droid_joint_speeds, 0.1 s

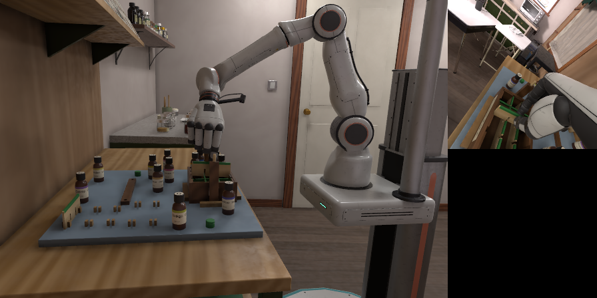R joints 14 11 111 22 82 -143, 531 39 118, 5 8 -100, 11 99 8, 0, tips 22 57 176, 24 76 178, 9 64 89, -15 61 79, -31 59 72. Torso joints 484. Base. Camera 626 1004 365, -13 -97 -21, -99 13 2

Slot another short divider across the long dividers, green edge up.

[-0.01, 0.07, -0.05, -0.03, 0.01, 0.02, 1.00, 0.000, 0.000, 0.000, 0.000, 0.000, 0.000, 0.000, 0.000, 0.000, 0.000, 0.000, 0.000, 0.000, 0.000, 0.000, 0.000, 0.000, 0.000, 0.00]
